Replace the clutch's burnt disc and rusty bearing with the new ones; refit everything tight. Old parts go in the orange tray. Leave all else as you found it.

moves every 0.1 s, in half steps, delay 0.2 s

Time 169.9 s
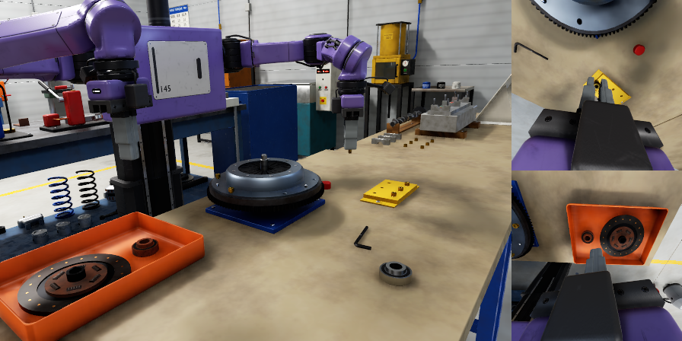C516 R443538407500600500456500410000e361494418 L553554476500600500519500598012e549493560

L377504408498554500500e458512402
L381520411498556500500e449518404
L388536416498554502500e444530410
L414534435498542502500e451530429
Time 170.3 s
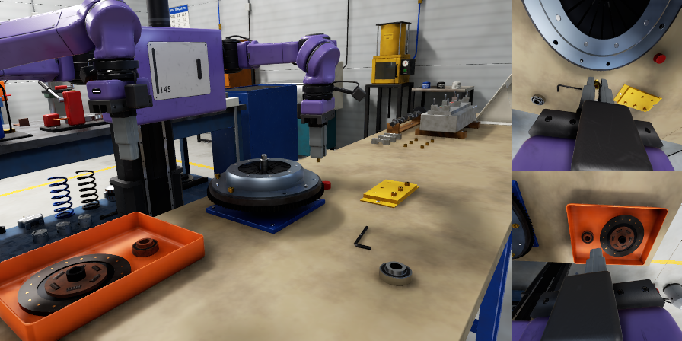C516 R443538407500600500456500410000e361494418 L531555459500600501551499586012e543494542

L443522456498528502500
L473508479498514500500
hold
L498500500
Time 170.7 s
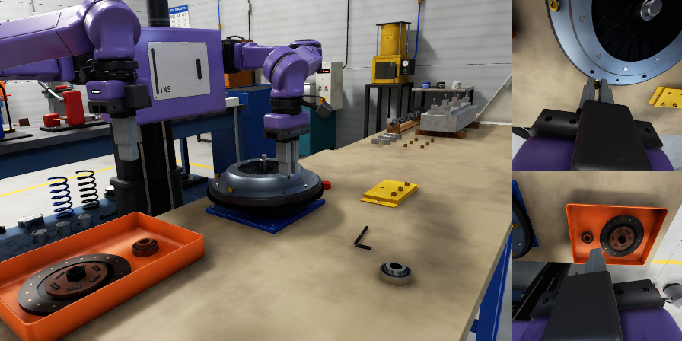C516 R443538407500600500457500410000e361494418 L514560447500600500573500568012e534499528

L500500500
hold
L500502500
L500508500
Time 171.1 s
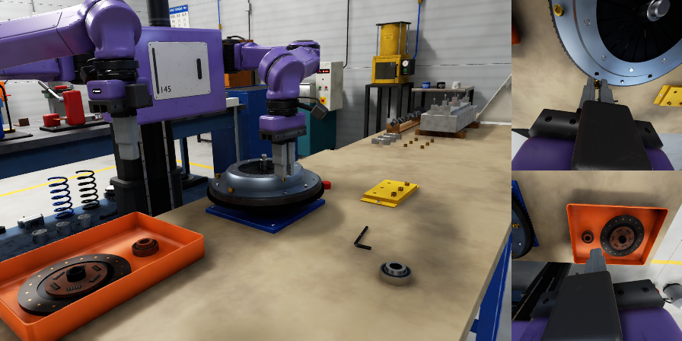C516 R443538407500600500457500410000e361494418 L513560446500600500575500567012e533499527

L502516502
L500528502
L500536502
L500534500
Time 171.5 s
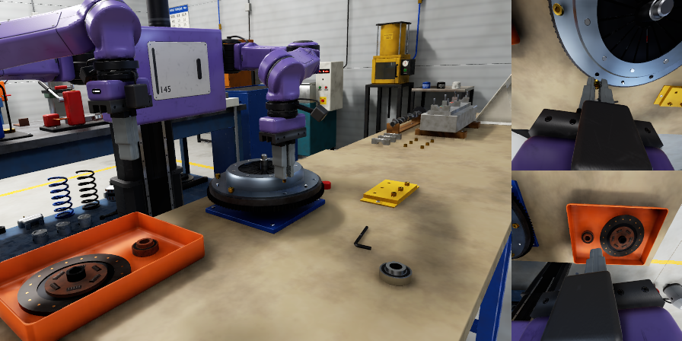C516 R443538407500600500457500410000e361494418 L513562446500600500575500567012e533499527

L500526500
L500520500
L500518502500502500500e498516500
L500512500500510500500e498514500
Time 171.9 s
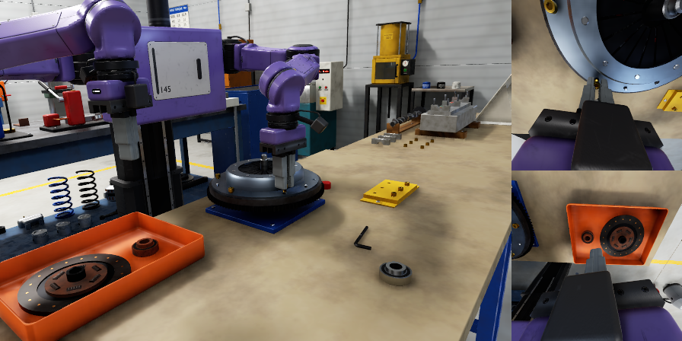C516 R443538407500600500456500410000e361494418 L513568446500600500575500567012e532502527

L500506500500522500500e499516504
L500502500500546500500
L500502500500570500500
L500502500500586500500
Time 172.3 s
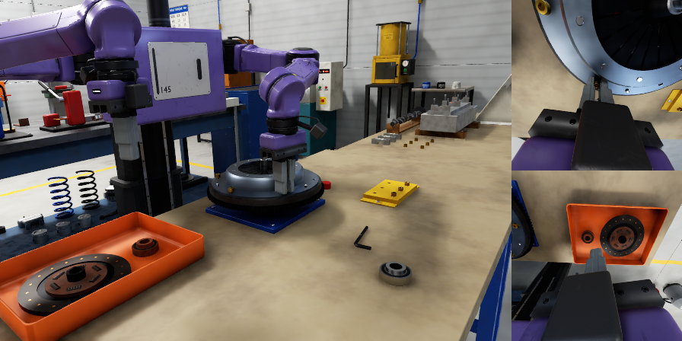C516 R443538407500600500456500410000e361494418 L513570446500600500580500560012e532505527

L500502500500590500500e498520502
L500502500500574500500
L500502500500552500500
L500502500500528500500
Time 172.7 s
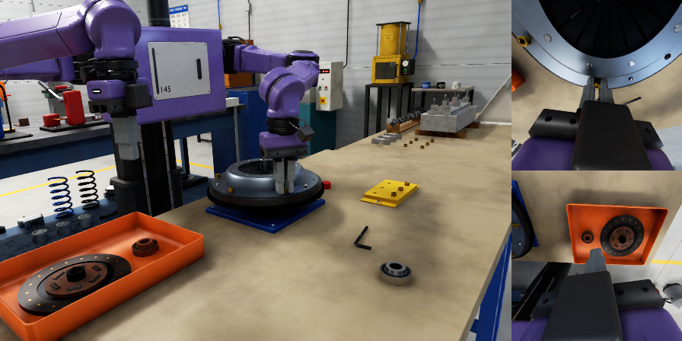C516 R443538407500600500457500410000e361494418 L513570446500600500599500513012e532507527

hold
hold
hold
L500502500500500500510
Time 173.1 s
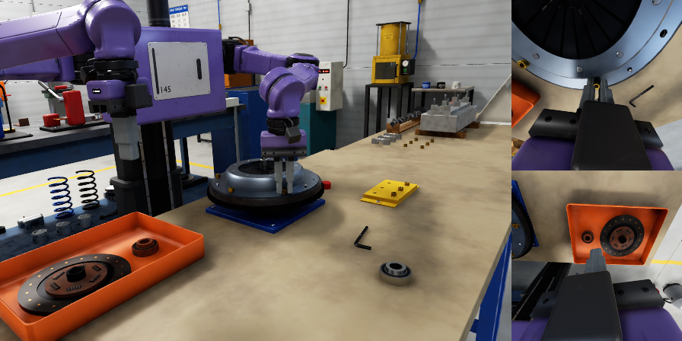C516 R443538407500600500456500410000e361494418 L513570446500600500600500496012e532508527

hold
hold
hold
hold
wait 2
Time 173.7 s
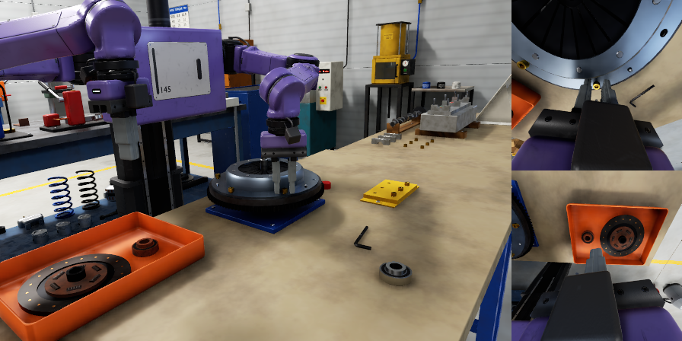C516 R443538407500600500456500410000e361494418 L513570446500600500600500496022e532508527

L500490500
L502476500500498500500
L510446504500492500503
L524424512500484500500e520458515
L557436526500472500500e529470531
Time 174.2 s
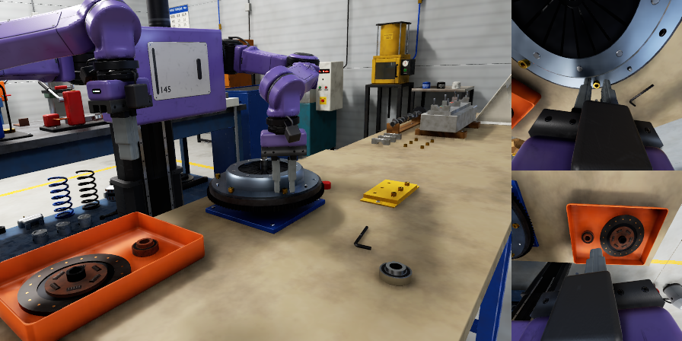C516 R443538407500600500456500410000e361494418 L513568446500600500600500497022e533505528

L585470539500462500500
L600502545500460500500
L602522545500460500500
L610532547500456500500e530510554
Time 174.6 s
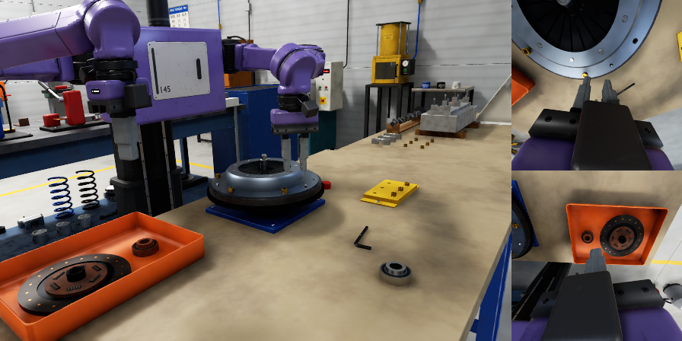C516 R443538407500600500457500410000e361494418 L523558451500600500599500515025e539501535

L621540553500450500500e527518555
L630542558502446500500e522522552
L636544561500446500500
L638544562500444500500
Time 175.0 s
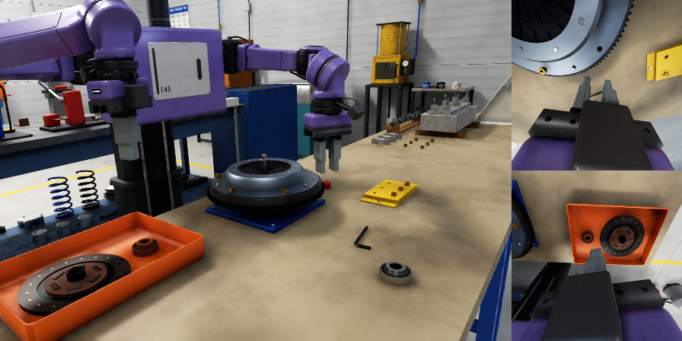C516 R443538407500600500456500410000e361495418 L544564460500600500591500542025e544504545

L636544559500446498500
L627542556500448500500e505514517
L613538551500454498500e500520510
L589528539500464498500
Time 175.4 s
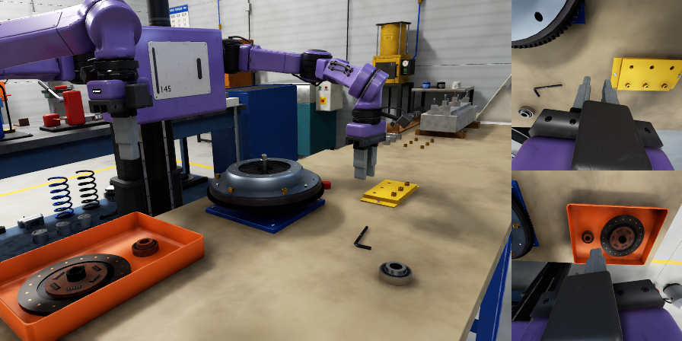C516 R443538407500600500457500410000e361494418 L569572470500600500571500571025e546506550

L560518526500476498500
L530508513500488500500
hold
L500500500
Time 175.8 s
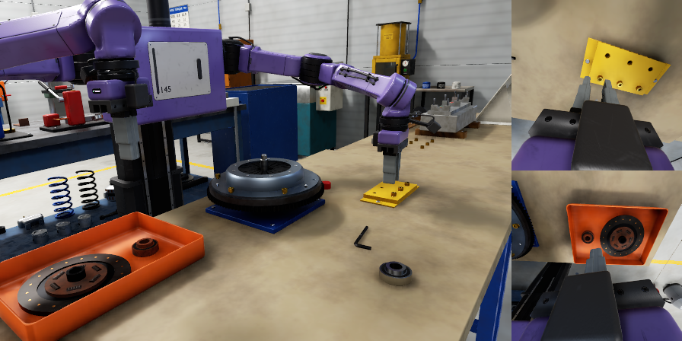C516 R444538407500600500456500410000e361494418 L583577477500600500555500583025e545508550

L498500498500500498500
hold
L500500500
L500504500
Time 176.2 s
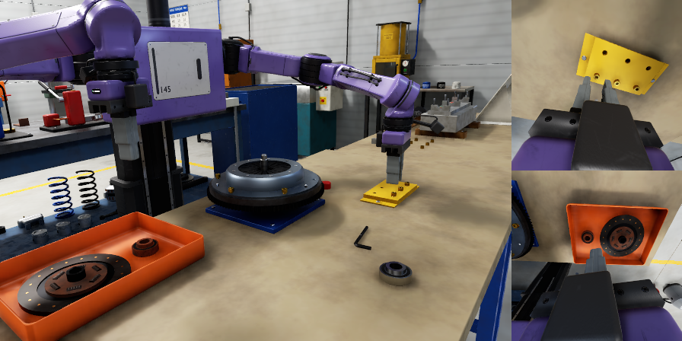C516 R443538407500600500456500410000e361494418 L584578477500600500553500585025e545508550

L502524500
L502546500
L502552500
L502540500
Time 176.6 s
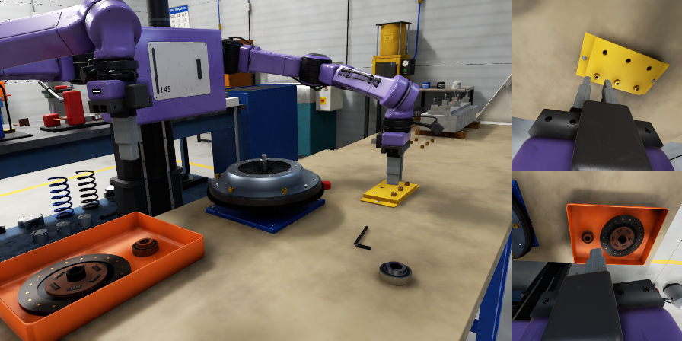C516 R443538407500600500457500410000e361494418 L584580477500600500553499585025e544509549

L502522500
L500508500500500500475
hold
hold
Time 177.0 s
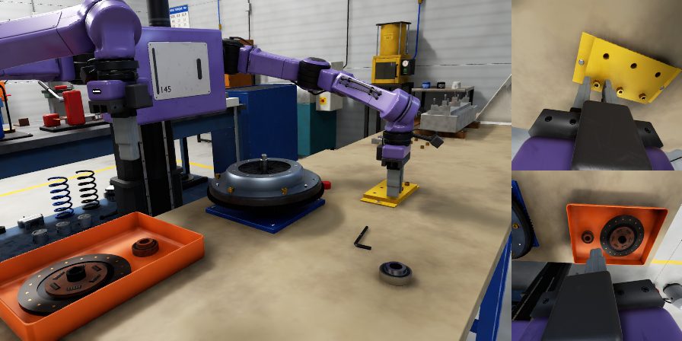C516 R443538407500600500457500410000e361494418 L585586477500600501553499585025e543511548

L500500500
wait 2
L500484502
L498468502
L496448501
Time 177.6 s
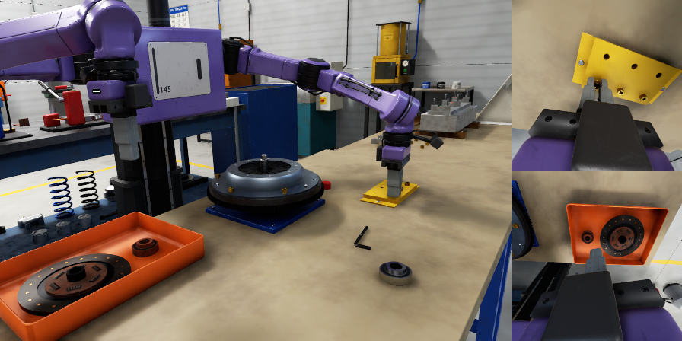C516 R443538407500600500456500410000e361494418 L585587477500600501553499585012e543511548

R502500502500500500522 L489432502500502500500e514476525
R511502508500504500500 L483408505e516466537
R526508514500508500500 L470390507500504500500e520454540
R554516529500518500500 L453388514500506502500e518452550
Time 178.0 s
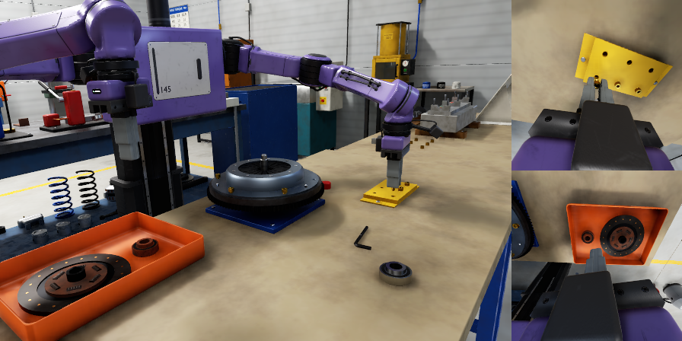C516 R444538407500600500456500410018e361495418 L583577478500600500554500584012e546507552

R580522544500526500500 L434402521500508502500
R602528558500532500500e599512464 L406430527502510502500
R617534566500536500500e615520467 L383462533502510502500
R622536569500538500500e628516473 L364486538502512502500
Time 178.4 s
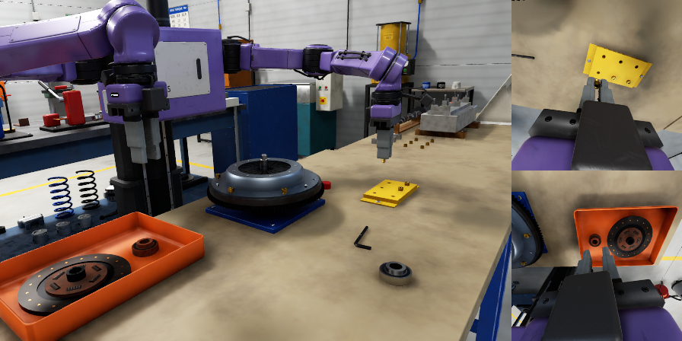C516 R454541413500600500446500416022e373496413 L574558480501600499557500582012e549498562

R624534569498540498500e633510484 L355494541502512502500
R624534571498540498500e634514496 L351500544502512502500
R626532572498540498500 L351500544502510502500
R626536572500540498500 L349502544502512502500
